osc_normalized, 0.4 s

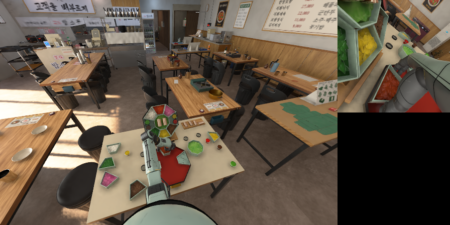R 641 40 846, 0 -1 -100, 27 -96 1, 102, tips 19 -3 149, 31 120 150, 9 115 149, -13 49 78. Base. Head 1 40. Camera 115 2 1684, 77 1 -64, 2 -100 0

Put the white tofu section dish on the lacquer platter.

[0.000, 0.000, 0.085, 0.000, 0.000, 0.000, -0.76, -0.001, -0.008, 0.000, -0.001, -0.020, 0.000, 0.000, 0.000, 0.000, 0.000, 0.000, 0.006, 0.000, 0.000, 0.000, 0.000, 0.000]
